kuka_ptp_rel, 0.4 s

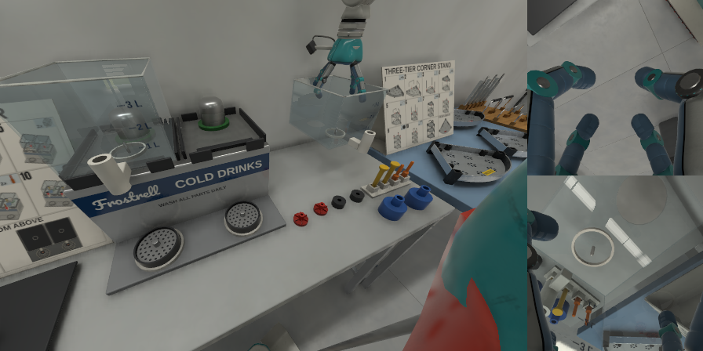R joints 74 87 -92 83 104 -68 109, 443 -552 961, 0 -1 -100, -19 -98 1, 114, tips 0 -59 117, 90 0 113, 0 69 125, -90 0 113. L joints 92 105 -121 135 -99 57 -44, 272 428 943, 1 0 -100, 0 -100 0, 45, tips 0 30 123, 29 0 123, 0 -29 123, -29 0 123. Torso joints 501. Base. Head -38 40. Camera 143 -53 1105, 60 -47 -64, -62 -79 0

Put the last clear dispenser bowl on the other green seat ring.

R: PTP_REL {A1 6.40, A2 -1.84, A3 3.20, A4 5.65, A5 -1.22, A6 -7.14, A7 10.50}
R: GRIP(126.1)
R: SET_index({index_x 0.1, index_y 0.0, index_z -2.2})
R: SET_ring({ring_x 0.0, ring_y 0.0, ring_z -2.1})
L: GRIP(46.1)
